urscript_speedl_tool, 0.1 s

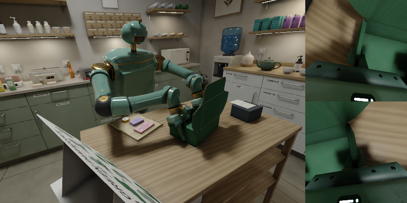R 129 417 555, 28 91 -30, -72 -1 -70, 10. L 282 408 714, 30 90 -31, -72 0 -69, 9. Camera 444, -2 38 92, 100 5 0

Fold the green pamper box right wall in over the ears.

speedl(in_tool([-0.007, 0.005, 0.010, 0.03, 0.37, -0.08]), a=5) # right
rq_move(238) # right
speedl(in_tool([0.000, 0.001, 0.000, 0.00, 0.00, 0.00]), a=5) # left
rq_move(255) # left
